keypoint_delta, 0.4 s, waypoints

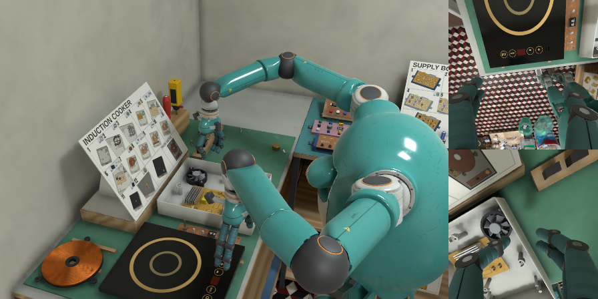R -47 873 1304, -2 100 -2, 68 2 74, 41, tips 0 -30 145, 12 29 147, -12 29 147. L 34 778 763, 1 100 1, 48 -1 88, 126, tips 0 75 145, 12 -74 147, -12 -74 147. Base. Camera 976, 0 55 83, 100 -1 0

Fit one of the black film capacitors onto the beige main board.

R474502565478500543526499461t500500500i500500500m500498500 L500500500498501500501500499 B499500500
